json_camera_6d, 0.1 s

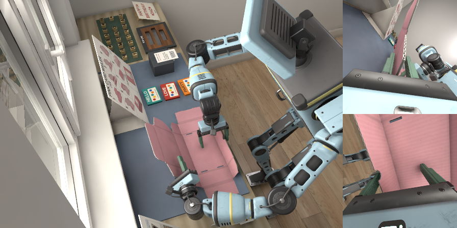R 192 122 1545, 17 76 63, -96 28 -7, 105. L 23 191 1392, -29 -75 59, 65 -61 -46, 28. Base. Camera 1326, -4 -62 -79
{"right": {"position": [0.192, 0.122, 1.545], "rotation": [0.232, 0.589, -0.774, -0.957, 0.280, -0.074], "gripper": 0.105}, "left": {"position": [0.023, 0.191, 1.392], "rotation": [-0.705, -0.248, -0.664, 0.646, -0.611, -0.458], "gripper": 0.028}, "base": [0.000, 0.000, 0.000]}

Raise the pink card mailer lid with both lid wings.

{"right": {"position": [0.193, 0.124, 1.550], "rotation": [0.228, 0.593, -0.773, -0.955, 0.291, -0.059], "gripper": 0.106}, "left": {"position": [0.037, 0.181, 1.384], "rotation": [-0.583, -0.418, -0.696, 0.775, -0.542, -0.324], "gripper": 0.018}, "base": [0.000, 0.000, 0.000]}
